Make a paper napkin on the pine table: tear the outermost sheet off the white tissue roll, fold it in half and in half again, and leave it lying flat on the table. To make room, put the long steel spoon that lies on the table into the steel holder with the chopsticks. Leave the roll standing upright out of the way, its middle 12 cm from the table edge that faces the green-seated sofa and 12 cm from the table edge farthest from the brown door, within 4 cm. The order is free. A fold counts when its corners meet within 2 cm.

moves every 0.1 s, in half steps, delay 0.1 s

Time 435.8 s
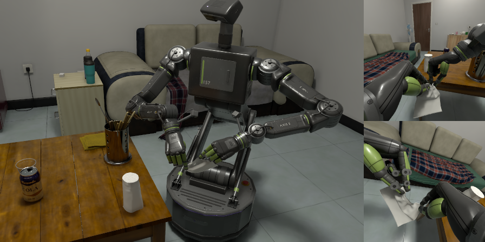C524 R506663503531595492502491400000t515538625i517552626m506543574r490541566l479539560e449641591 L523653504432571520557533575000t514460625i516448626m507455564r489458557l478459552e642609524

Rt500507500
Rt500507499i500498499
Rt501508497i501494498m500500499
Rt501514495i502489496m500500497r500500497l500500497
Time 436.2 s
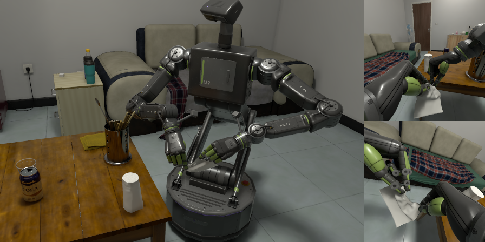C524 R506663503531595492502491400000t514538626i517552626m506543574r490541566l479539560e449641592 L523653504432571520557533575000t514460625i516448626m507455564r489458557l478459552e642609524

Ri502488496l501500497
Rt501516495m500500497r500500497
Rm500500497r500500497l501501498
Rm500500497l501500498
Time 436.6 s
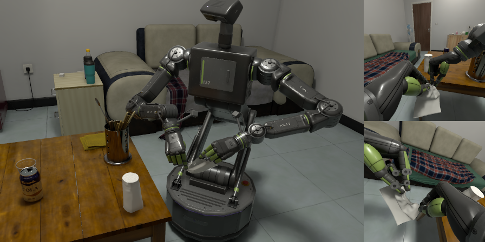C524 R506663503531595492502491400000t515538626i517550625m506544571r490541563l479539557e449641592 L523653504432571520557533575000t514460625i516448626m507455564r489458557l478459552e642609524

Rm500500497r500500497l500500498
Rm500500497r500500497l500500498
Rm500500497l500500498
Rm500500497r499501497l500501498
